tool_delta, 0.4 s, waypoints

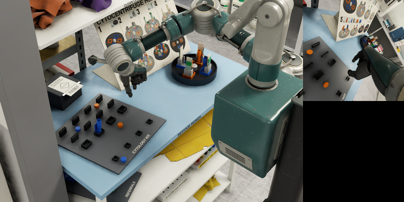R -73 987 1250, 10 99 -7, 31 3 95, 17, tips 15 24 125, 15 69 125, 7 43 74, -10 40 66, -21 39 60. Base. Camera 1113, 0 64 77, 100 0 0

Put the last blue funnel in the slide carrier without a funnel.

R577368519497514498501t500500500i500500500m500500500r500500499l499500500 B500500500
